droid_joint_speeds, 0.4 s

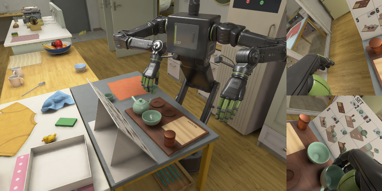R joints 81 23 -90 117 44 -88 87, 437 4 920, -1 1 -100, 99 14 -1, 48, tips 15 15 124, 21 78 125, 4 79 125, -13 72 122, -27 74 109. L joints 73 79 -68 105 71 -63 30, 498 405 977, 0 -1 -100, -100 -1 0, 96, tips 15 12 123, 21 -104 125, 4 -106 126, -12 -107 122, -28 -104 102. Torso joints 404. Base. Camera 1184 562 1444, -65 -55 -52, -63 78 -3

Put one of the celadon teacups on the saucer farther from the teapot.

[-0.10, -0.59, -0.12, -0.35, -0.12, -0.01, 0.13, 0.66, 0.000, 0.000, 0.000, 0.000, 0.000, 0.000, 0.000, 0.000, 0.000, 0.000, 0.000, 0.000, 0.000, 0.000, 0.000, 0.01, 0.00, 0.00, 0.00, 0.00, -0.01, 0.01, 0.00, 0.000, 0.000, 0.000, 0.000, 0.000, 0.000, 0.000, 0.000, 0.000, 0.000, 0.000, 0.000, 0.000, 0.000, 0.000, -0.001, 0.000, 0.000, 0.000]
